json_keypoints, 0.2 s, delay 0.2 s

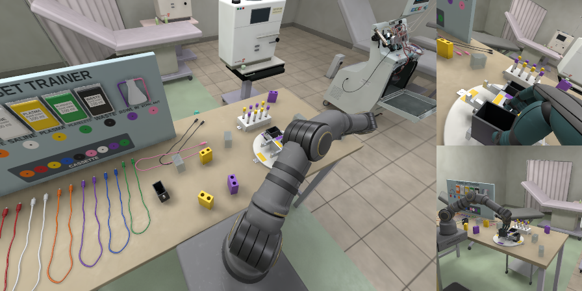R 277 -413 120, 0 38 -92, 100 1 0, 31, tips 12 17 105, 18 61 105, 3 61 106. Base. Camera 9 122 672, 58 -30 -76, -46 -89 0
{"arm": {"points": [276.7, -459.0, 231.0, 251.0, -413.0, 120.2, 302.1, -412.7, 120.3], "thumb": [12.0, 17.2, 104.6], "index": [18.0, 60.6, 105.2], "middle": [3.2, 61.0, 105.8]}, "base": [0.0, 0.0, 0.000]}

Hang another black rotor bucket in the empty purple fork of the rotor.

{"arm": {"points": [276.2, -476.1, 203.7, 258.2, -418.3, 98.6, 294.1, -418.0, 98.7], "thumb": [12.9, 33.6, 101.2], "index": [17.6, 50.7, 103.1], "middle": [3.4, 54.2, 104.2]}, "base": [0.0, 0.1, 0.000]}
